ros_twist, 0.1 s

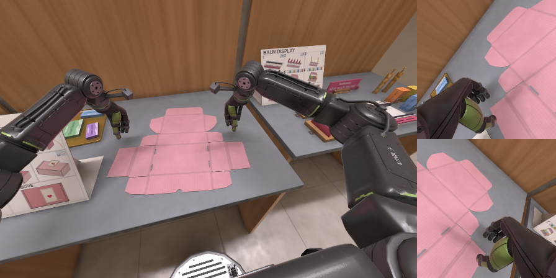R 538 -219 956, -30 1 -95, 95 -1 -30, 40, tips 15 19 124, 21 74 126, 4 75 125, -12 75 122, -28 77 109. L 604 216 949, -30 13 -95, -94 15 32, 40, tips 15 -19 124, 21 -74 125, 4 -74 125, -12 -75 122, -28 -77 109. Base. Camera 102 -19 1355, 68 -16 -71, -23 -97 0

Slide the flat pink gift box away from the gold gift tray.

right_twist: {linear: {x: 0.009, y: -0.020, z: -0.151}, angular: {x: 0.00, y: 0.00, z: 0.00}}
right_gripper: {position: 0.040}
right_thumb: {thumb_x: 0.000, thumb_y: 0.000, thumb_z: 0.000}
right_index: {index_x: 0.000, index_y: 0.000, index_z: 0.000}
right_middle: {middle_x: 0.000, middle_y: 0.000, middle_z: 0.000}
right_ring: {ring_x: 0.000, ring_y: 0.000, ring_z: 0.000}
right_little: {little_x: 0.000, little_y: 0.000, little_z: 0.000}
left_twist: {linear: {x: 0.016, y: -0.018, z: -0.141}, angular: {x: 0.00, y: 0.00, z: 0.00}}
left_gripper: {position: 0.040}
left_thumb: {thumb_x: 0.000, thumb_y: 0.000, thumb_z: 0.000}
left_index: {index_x: 0.000, index_y: 0.000, index_z: 0.000}
left_middle: {middle_x: 0.000, middle_y: 0.000, middle_z: 0.000}
left_ring: {ring_x: 0.000, ring_y: 0.000, ring_z: 0.000}
left_little: {little_x: 0.000, little_y: 0.000, little_z: 0.000}
cmd_vel: {linear: {x: 0.000, y: 0.000}, angular: {z: 0.00}}
